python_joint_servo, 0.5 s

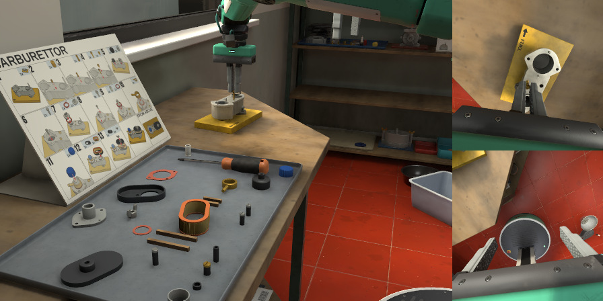R joints 102 37 -85 115 -76 97 -101, 487 -118 259, 0 0 -100, 0 -100 0, 110. L joints 100 16 -115 68 108 -74 155, 717 95 106, 0 0 -100, 95 32 0, 8. Torso joints 570. Base. Camera -62 1171 404, 56 -75 -34, -80 -60 1
right.servo_j([1.776, 0.643, -1.480, 2.004, -1.333, 1.694, -1.758])
right.gripper.move(0.110)
left.servo_j([1.753, 0.280, -2.003, 1.183, 1.882, -1.293, 2.714])
left.gripper.move(0.008)
torso.move(0.570)
base.move(0.000, 0.000, 0.000)

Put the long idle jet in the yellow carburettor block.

right.servo_j([1.776, 0.643, -1.480, 2.002, -1.333, 1.694, -1.759])
left.servo_j([1.747, 0.279, -1.999, 1.178, 1.876, -1.293, 2.712])
left.gripper.move(0.000)
